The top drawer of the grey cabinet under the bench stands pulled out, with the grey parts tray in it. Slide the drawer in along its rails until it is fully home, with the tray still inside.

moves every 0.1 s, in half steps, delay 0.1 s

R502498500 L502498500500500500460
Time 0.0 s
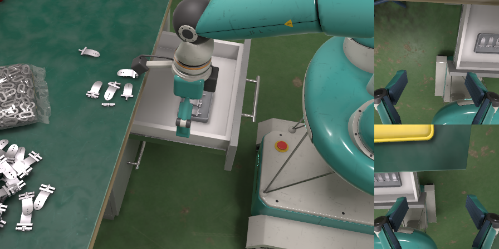C554 R518665515500600500517500599096e588593506 L508670380500600500517500599096e572586359

L510504508502502500460
R500496500 L522512520506504501460
L540526540513508502460
L555538557519514503460
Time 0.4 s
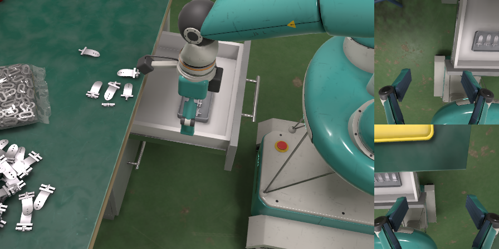C554 R518665515500600500517500598096e588593506 L511672383500600503519497598079e573586359

L565546570523516502460
L570548573523516502460
L571550571523514502460
L571550571523514502471
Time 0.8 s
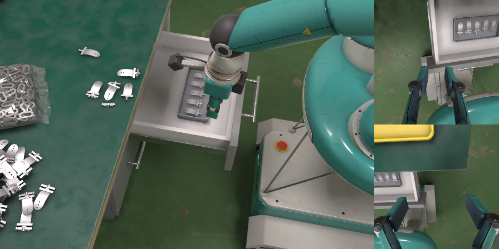C554 R518665515500600500517500599096e588593506 L525683397500598519530482594022e577583359

L574550572523514502500
L576548572521514502500
L576546572517514503500
L574546572515514505500
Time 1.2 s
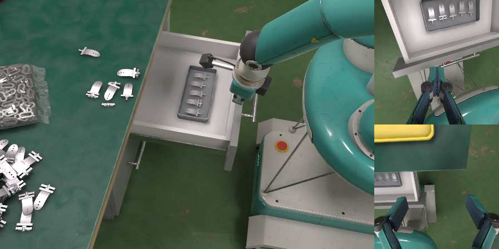C554 R518665515500600500517500599096e588593506 L539693411501595532539471587000e576584361

L570550573509514506500
L564554572504512509500
L550548566500510510500
L531538547494508511500
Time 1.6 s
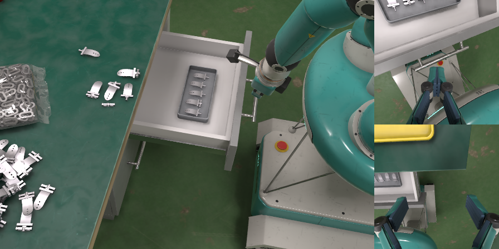C554 R518665515500600500517500599096e588593506 L554704426499593538549467581000e569587373

L515530536492506512500
L510528533490504512500
L506526532488504514500
L502522524488502514500
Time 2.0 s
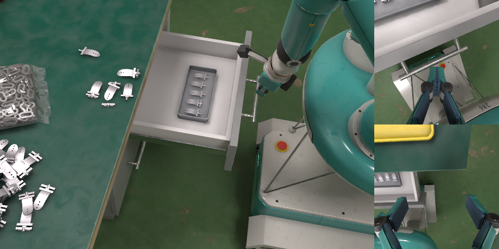C554 R518665515500600500517500599096e588593506 L559713435493594533555476580000e565591388

L500510512492502512500
L498500502494502509500
hold
L500498500
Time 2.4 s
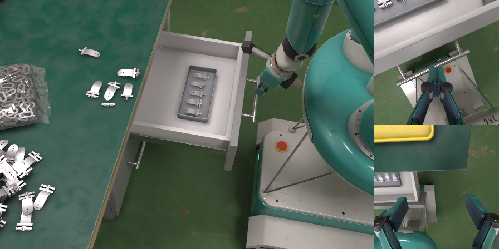C554 R518665515500600500517500599096e588593506 L559716438484595526558488580000e565593397

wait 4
L502496500
hold
L500496500
L500496500
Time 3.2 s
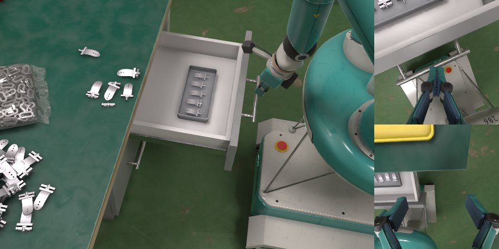C554 R518665515500600500517500599096e588593506 L559716438484595526558488581000e566593397

hold
L500498500
L488498502501494506500
L475498507500490512500
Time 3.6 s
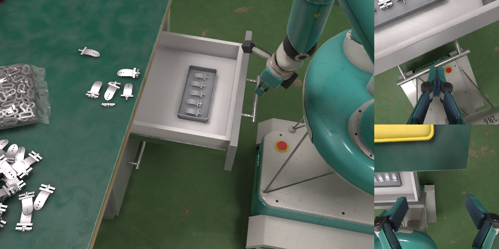C554 R518665515500600500517500599096e588593506 L559715438484595526558488581000e566592397

L469498508499488514500
L465500508499486516500
L457500508500484520500
L445500512500480522500
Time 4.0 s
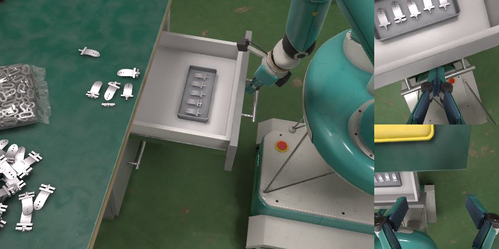C554 R518665515500600500517500599096e588593506 L552716439471593523551494586000e565594400

L429498515503478526500
L426498515503478528500
L422498516503480528500
L418500517505480530500
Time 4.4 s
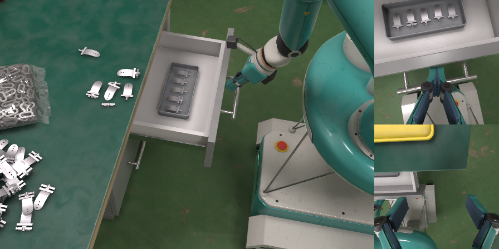C554 R518665515500600500517500599096e588593506 L540717442454587519539501592000e563598406

L409500516505482530500
L404500517505484530500
L400500518507488527500
L400500518508490525500
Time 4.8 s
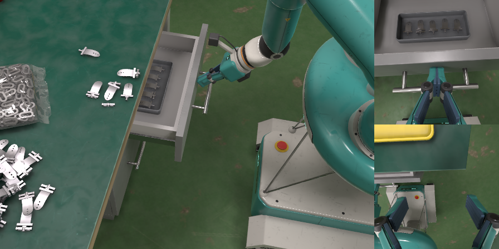C554 R518665515500600500517500599096e588593506 L521717446434574514525504597000e558607411

L402500518508492525500
L402500518506494523500
L405500515505496519500
L409500514505498517500
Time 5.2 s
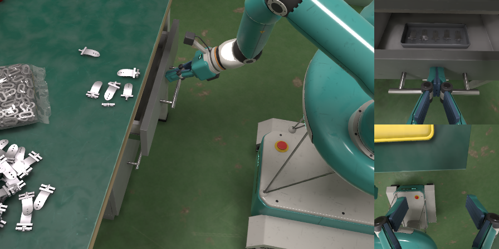C554 R518665515500600500517500599096e588593506 L499718450421560513518502598000e551618411

L421500512504498513500
L431500512504500509500
L445500510503500508500
L455498508503500508500
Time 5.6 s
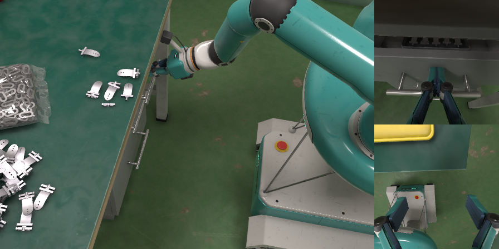C554 R518665515500600500517500599096e588593506 L480719453415550514517500599000e546627411

L465498506503500506500
L470498505503500506500
L478498504
L484498503500500502500
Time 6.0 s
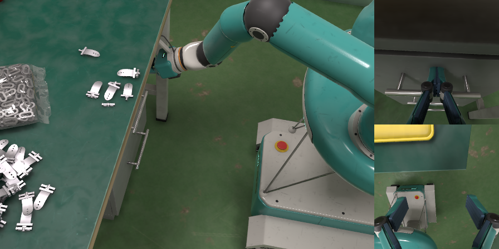C554 R518665515500600500517500599096e588593506 L473719455413547515516499599000e545632410

L492496501
hold
hold
L512498498500500502540
L534496496500498502540
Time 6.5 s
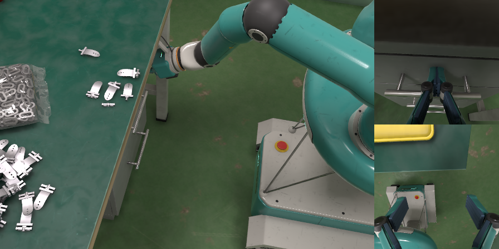C554 R518665515500600500517500599096e588593506 L471719455413546515517499599000e544633410

L561496491500500500540
L581492488500500500540
L593490484500500500540
L599488484500500500540
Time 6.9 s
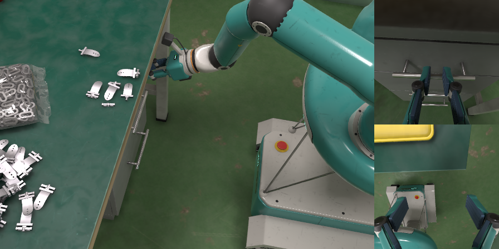C554 R518665515500600500517500599096e588593506 L483718453412546515516499599028e546629411

L593486485500498500540
L581486488500498500540
L561488489
L541492493
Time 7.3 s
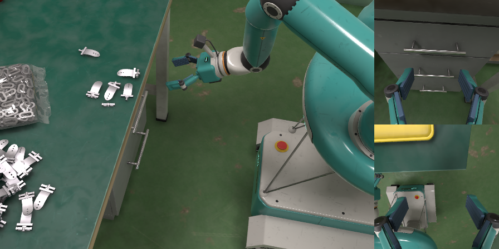C554 R518665515500600500517500599096e588593506 L502716450412546515516499599084e551622415

L520494496
L506496499
hold
L502498500
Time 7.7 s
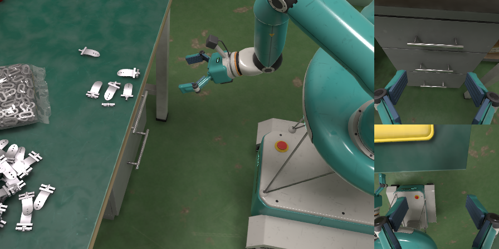C554 R518665515500600500517500599096e588593506 L508715449412546515516499599096e553620417

hold
hold
hold
hold
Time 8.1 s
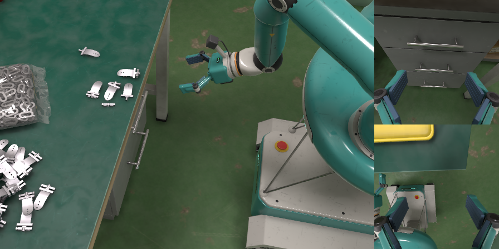C554 R518665515500600500517500599096e588593506 L508715449412546515516499599096e553620417

hold
hold
hold
hold
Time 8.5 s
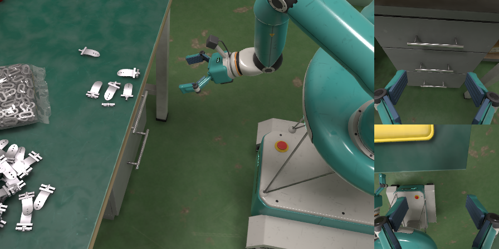C554 R518665515500600500517500599096e588593506 L508715449412546515516499599096e553620417

done
